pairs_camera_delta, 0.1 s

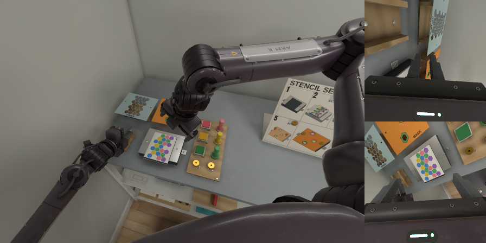R -24 16 570, -23 35 91, 68 72 -11, 110. L -233 38 727, 26 -42 87, 13 -88 -46, 18. Base. Head -18 52. Camera 1553, 0 -61 -79

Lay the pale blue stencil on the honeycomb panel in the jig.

R: position x=+0 y=+0 z=+0 | L: position x=-25 y=-30 z=+30 rotation rx=-2.6 ry=-0.2 rz=+1.4 | base forward=+0 left=+0 turn_left=+0.0
